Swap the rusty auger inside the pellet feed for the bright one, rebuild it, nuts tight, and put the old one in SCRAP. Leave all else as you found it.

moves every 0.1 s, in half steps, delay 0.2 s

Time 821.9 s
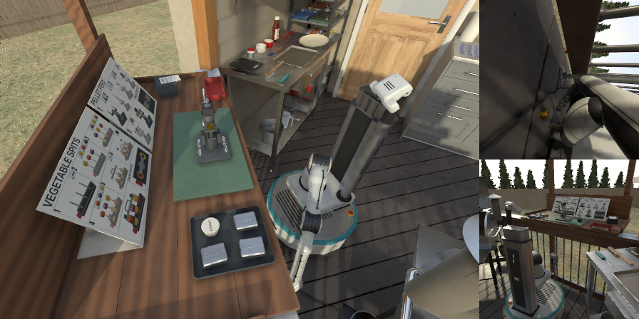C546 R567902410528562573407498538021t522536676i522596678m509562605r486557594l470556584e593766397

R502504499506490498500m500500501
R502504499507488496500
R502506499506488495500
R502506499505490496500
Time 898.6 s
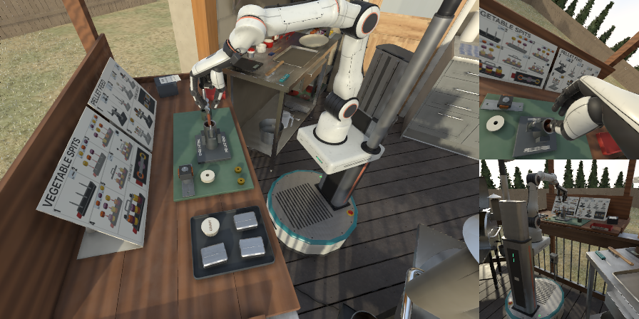C546 R473615432496600496402497521019t521546677i534587679m509587678r486557594l469555584e604556474

R498512523501480502500
R500512521501482502500
R500510518501484502500
hold
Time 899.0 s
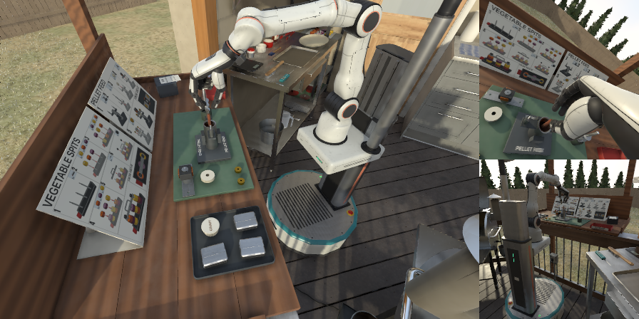C546 R473618436496600498400496505020t521546677i534587678m509587678r486557594l469555584e606556476

R501500504501498502500
hold
R503498500500500500500
hold
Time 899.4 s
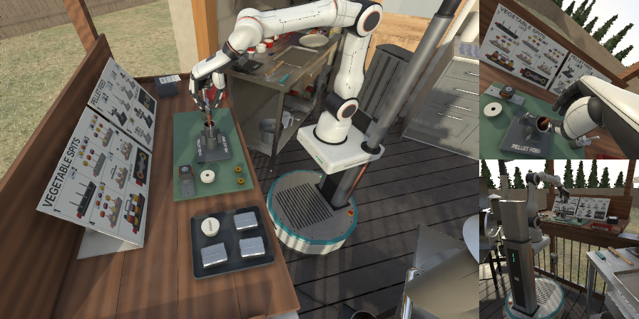C546 R472619437496600499400496501020t521546677i534587678m509587678r486557594l469555584e607556476

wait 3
R501500502
hold
R503500500
hold
hold
R501498502
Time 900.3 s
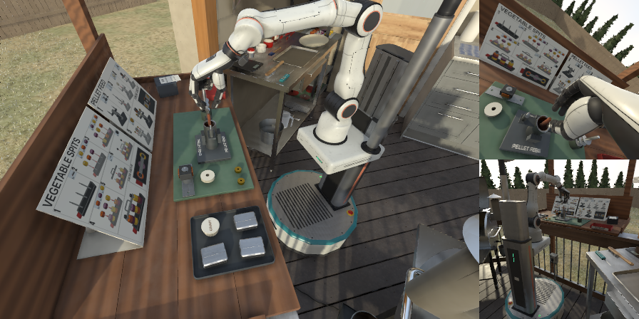C546 R473619437496600498400496501020t521546677i534587678m509587678r486557594l469555584e607556476

R501502502t500503500i500496500m500497500
R502520499t500505500i500494500m500495500
R502538496t500505500i500494500m500494500
R500548497498498501500t500505500i500493500m500494500
R500546500t500505500i500493500m500494500
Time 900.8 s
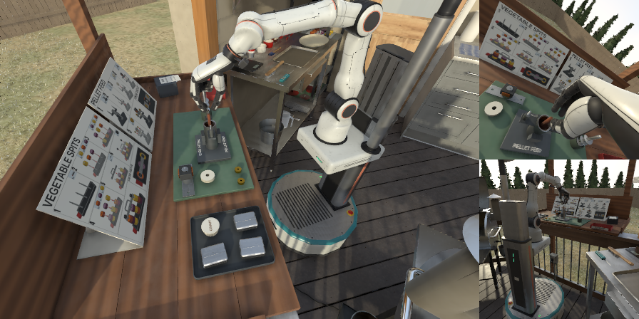C546 R473623437496600499400496501010t522551677i534582679m509583678r486557594l469555584e607556476

R501542502t500505500i500493500m500494500
R501534502t500501499i500497499m500499499
R501520502t500504498i499497498m500499498r500500499
Rt500508497i498496498m500497498r500500496l501501497
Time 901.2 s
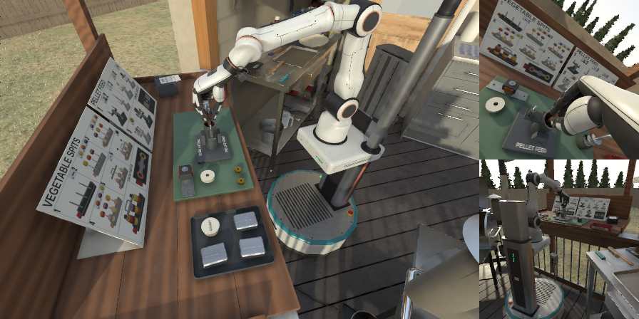C546 R472633436495600498400495500001t522554677i535575679m509577678r486557594l469555584e606556476

Rt501509497l501501496
Rt501508498r500500496
Rm500496498r500500496l501501496
Ri499496498r500500496
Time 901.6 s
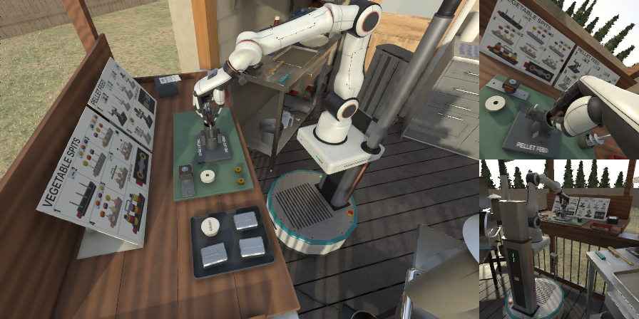C546 R472634436495600498400495500000t521555676i534575678m509577678r486557590l470556581e606556476

Rr500501496l501501497
Rr500501496l500501497
Rt501509497m500495498r499501496l500501497
Rt501510496i499495498r499501496l500501497
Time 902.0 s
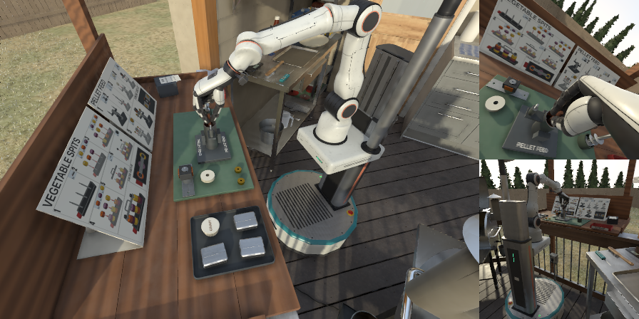C546 R472634436495600498400495500000t521555676i534575678m509577678r486558584l470558575e606556476

R501492502t501511496m499494497l500501498
R501466502r500502498l500501498
R503434500t501510497l500501499
R504406502
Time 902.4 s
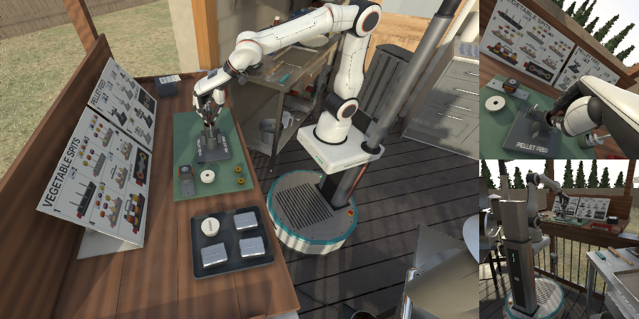C546 R472632436495600498400495500000t522557675i534575678m508576677r486559581l469559573e606556476

R504392502i498494498r499502499
R501384502
R501382502
R501384502
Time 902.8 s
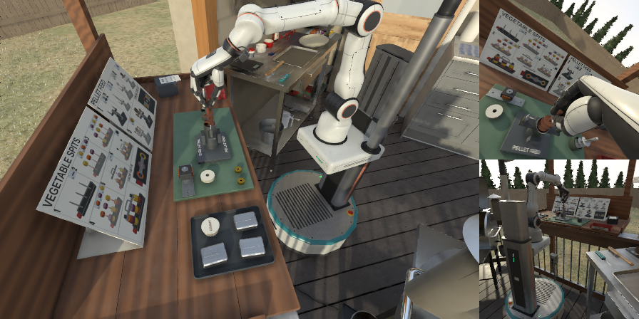C546 R472610436495600498400495500000t522557675i534576678m508576677r485561580l469560572e607556476

R502390509
R500412537
R497442568
R493476595
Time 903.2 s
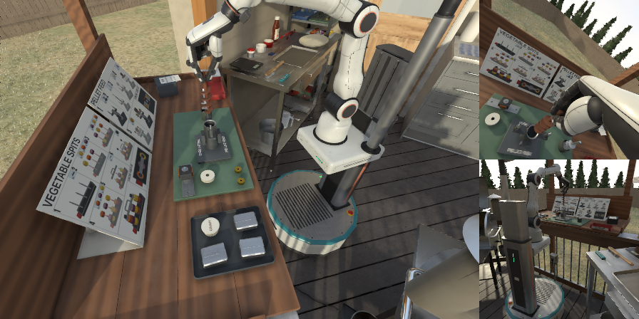C546 R472587439495600498400495500000t522557675i534576678m508575677r485561580l469560572e603557475

R493500607
R494512614
R493512613503502500500
R494512612503502500500
